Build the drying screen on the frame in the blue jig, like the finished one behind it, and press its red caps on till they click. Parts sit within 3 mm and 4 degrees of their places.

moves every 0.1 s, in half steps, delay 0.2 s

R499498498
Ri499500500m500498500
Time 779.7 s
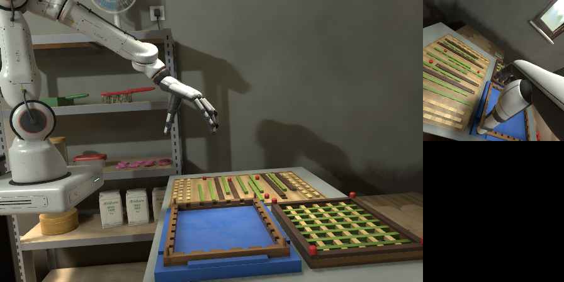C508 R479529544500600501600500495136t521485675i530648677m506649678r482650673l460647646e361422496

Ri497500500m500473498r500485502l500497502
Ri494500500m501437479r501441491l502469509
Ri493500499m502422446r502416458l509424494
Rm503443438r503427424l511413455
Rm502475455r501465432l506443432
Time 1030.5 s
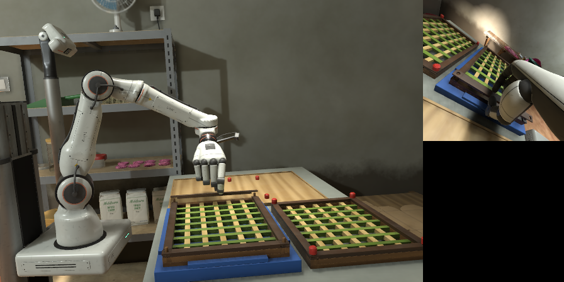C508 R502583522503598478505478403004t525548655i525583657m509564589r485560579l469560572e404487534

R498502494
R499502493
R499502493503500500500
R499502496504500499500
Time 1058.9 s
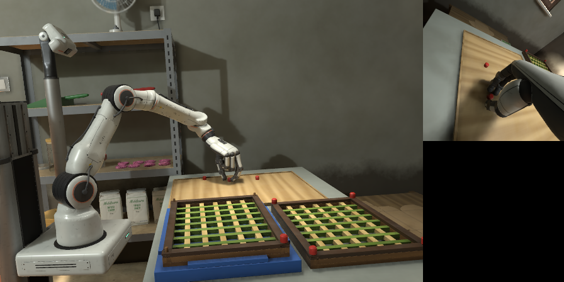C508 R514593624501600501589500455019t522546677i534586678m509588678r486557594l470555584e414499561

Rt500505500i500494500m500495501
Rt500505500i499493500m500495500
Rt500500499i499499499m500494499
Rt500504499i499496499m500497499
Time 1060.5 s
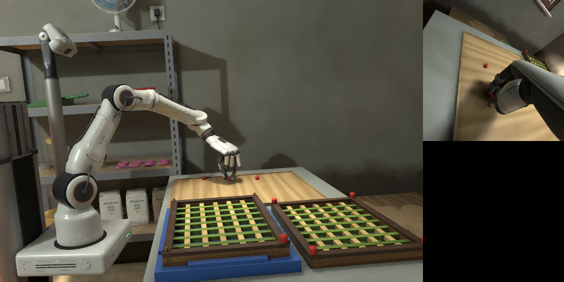C508 R514588624501600500590499456007t521551677i534579679m509581678r486558582l470558574e413498561

R506432454499474498500r500502498l500501499
R508442428499468496500t502511497i498494498m500495498
R510456409499464496500t502513496i498493497r500502499
R511472400499466496500t502514496i498492497m500494497r500502499
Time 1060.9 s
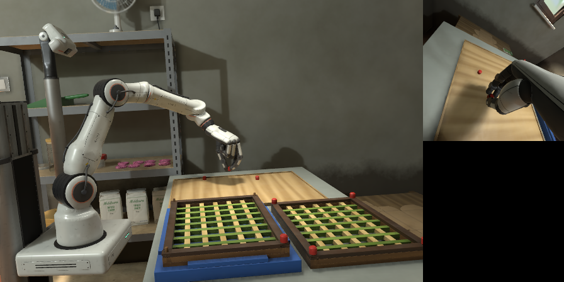C508 R516575612504600499597496477007t521551677i534579679m509581678r486560580l469559572e406491550

R514484398501466494500
R512490399501466494500
R512496399499466496500
R510498406500468497500
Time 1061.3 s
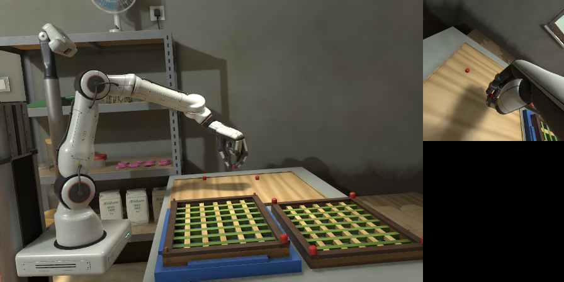C508 R519572590507600500600493504007t521551677i534579678m509581678r486561579l469559572e396485535

R509498417502472496500
R508498425502476496500
R507500434500480497500
R507500437500480497500
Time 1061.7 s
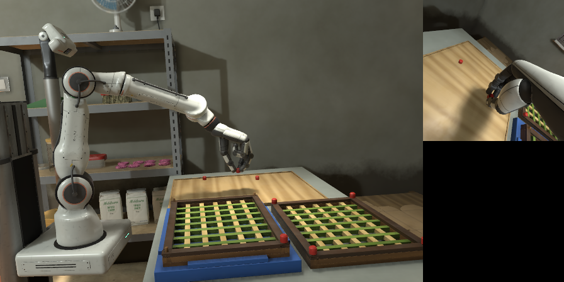C508 R522572574510600503597490522007t521551677i534579678m509581678r486561579l469559572e390484528

R509498438500480497500
R507498437500478497500
R506500438502478499500
R509500433502478499500
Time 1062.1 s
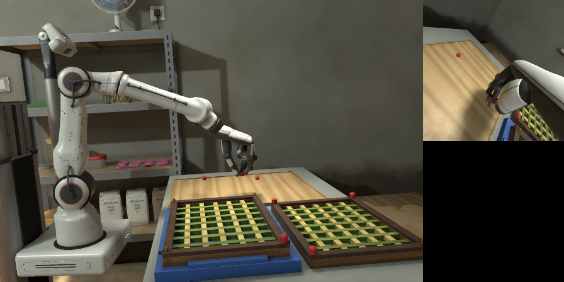C508 R524572559511599504591488539007t521551677i534579678m509581678r486561579l469559572e390484526

R511498429502476496500
R510498421502472496500
R511500410502468496500
R513502403503468497500
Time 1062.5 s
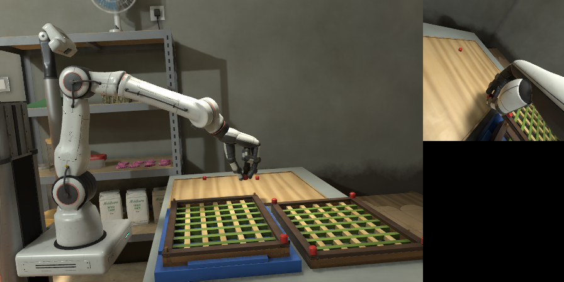C508 R526572545513599508583485554007t521551677i534579678m509581678r486561579l469559572e394484524

R512502412503470497500
R510504427502474499500
R506510448500484500500
R503512469500490500500
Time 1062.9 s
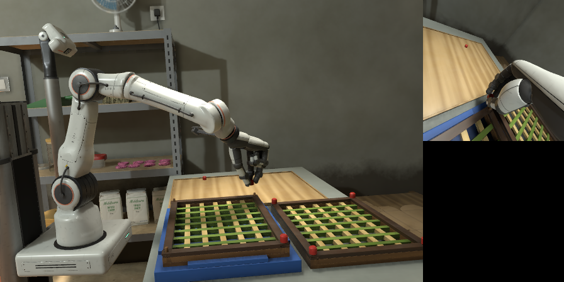C508 R530572525514598513567481571007t521551677i534579678m509581678r486561579l469559572e406487518

R501506486
hold
Rt502511497i498494498m499496499
Rt502510497
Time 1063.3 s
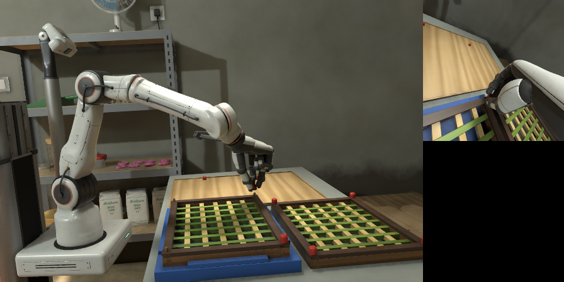C508 R530574522513598514565481574007t521551677i534579678m509581678r486561579l469559572e409489515

hold
Ri499494498m500496498
R497500503
hold
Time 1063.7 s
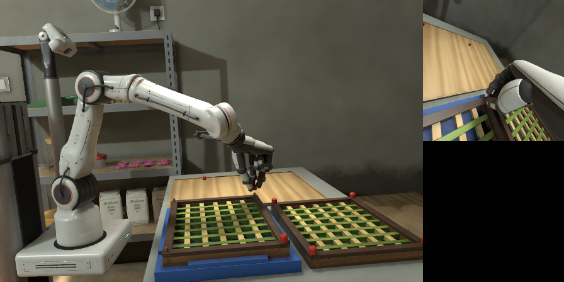C508 R530574522513598513565481573007t521551677i534579679m508581678r486561579l469559572e409489515

hold
hold
R496506495
R495514494501500502500
R496514495
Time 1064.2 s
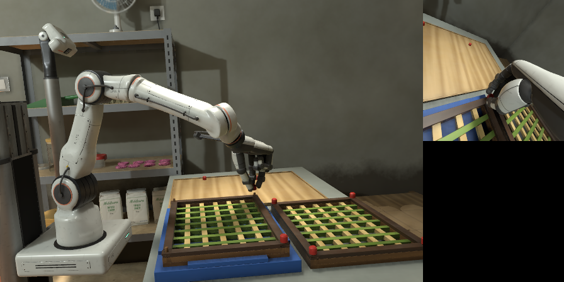C508 R530575522513598513565481574007t521551677i534579679m509581678r486561579l469559572e409489515

R499510498
R500504500
R501502502
R503502503t502511497i498493498
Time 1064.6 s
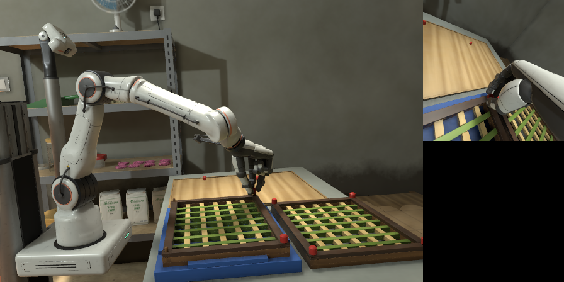C508 R530577522512598514565481573007t521551677i534579679m509581678r486561579l469559572e410489515

R503502503t502513496m500496498
R501502504498500501500t502514496i498492497m500495498
R500502503495500504500t502512496i498493497m500496498
R501500502489500509500t501510497i498494498m500496499
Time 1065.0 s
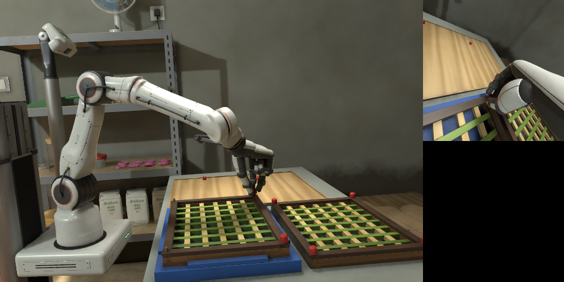C508 R530577522512598514565482573007t521552677i534579679m509581678r486561579l469559572e411489515

R503500503486500512500
R503498503491500508500
hold
hold
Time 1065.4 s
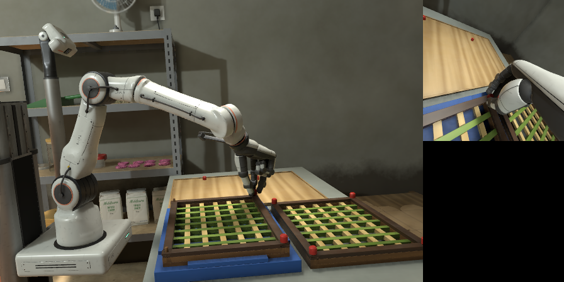C508 R531578523506600506566492574008t521552677i534580679m509581679r486561579l469559572e413490516

hold
R498500501494498502500t501505499i499496499m500498499
R500502503489498506500t501500500i500499500m500499500
R500502503492500506500t500499500i500501500m500501500
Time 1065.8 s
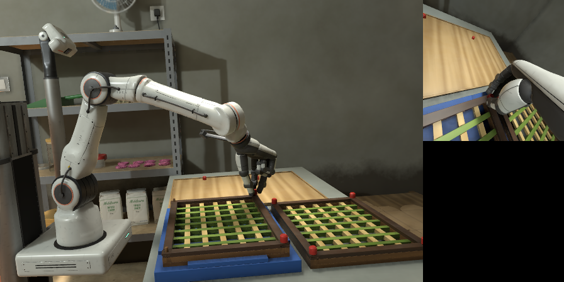C508 R531578523504600504566494575008t521551677i534580679m509581679r486561579l469559572e413490516

Rt500499500i500502500m500502500
R497498500t500498500i500503500m500503500
R497496500t500498500i500503500m500503500
R499488498t500497500i500503500m500503500
